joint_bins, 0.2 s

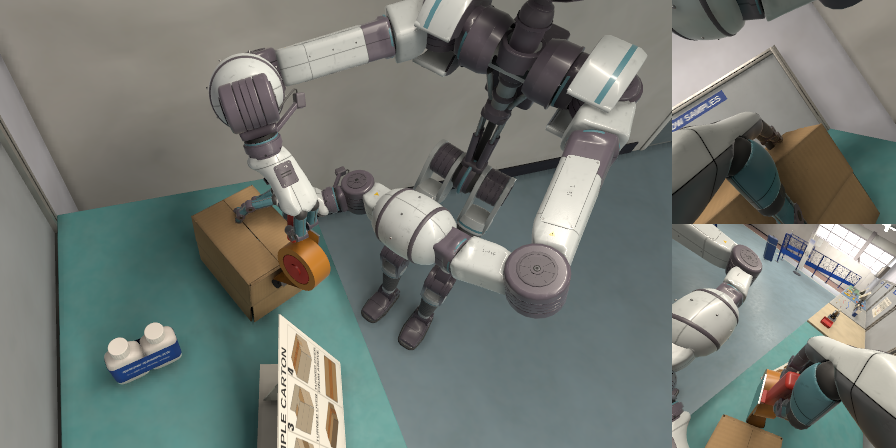R joints 76 39 -45 97 90 -95 -20, 659 -144 386, -10 -8 -99, 30 95 -11, 12, tips 22 41 153, 30 76 154, 6 71 153. L joints 83 14 -106 110 -9 -56 95, 571 -297 160, 44 -39 -81, -60 54 -59, 119, tips 22 13 152, 30 -132 152, 6 -130 154. Torso joints 563. Base. Camera 1120 205 1137, -54 -29 -79, -60 79 11

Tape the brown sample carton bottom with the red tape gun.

128 128 128 128 128 128 128 0 128 128 128 128 128 128 128 128 128 128 128 128 128 128 128 128 235 128 128 128 128 128 128 128 128 128 128 128 128 128
